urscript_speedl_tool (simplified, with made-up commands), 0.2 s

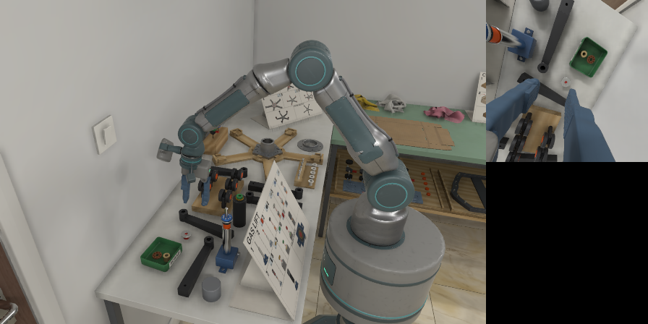R -171 711 949, -13 99 2, -98 -13 16, 47. Base. Camera 908, 1 52 86, 100 -1 0

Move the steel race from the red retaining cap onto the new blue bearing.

speedl(in_tool([-0.051, 0.073, 0.201, 0.05, -0.03, -0.01]), a=5)
rq_move(122)
set_base([0.000, 0.000, 0.00])
